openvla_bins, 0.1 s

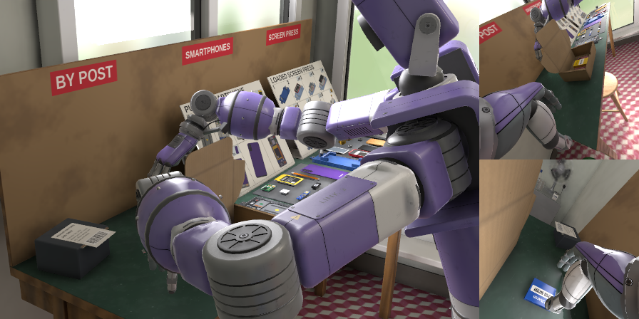R -158 75 1426, -2 94 33, -75 20 -63, 66, tips 15 6 124, 21 87 126, 4 87 125, -12 88 122. L -124 204 1020, -2 94 33, 20 33 -92, 58, tips 15 -10 124, 21 -83 125, 4 -83 125, -13 -84 122. Base. Camera 662, 2 -94 -34

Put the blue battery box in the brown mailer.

126 133 131 128 124 127 176 128 128 128 128 128 128 128 128 128 128 128 128 128 128 128 128 128 128 155 128 128 128 128 128 128 128 128 128 128 128 128 128 128 128
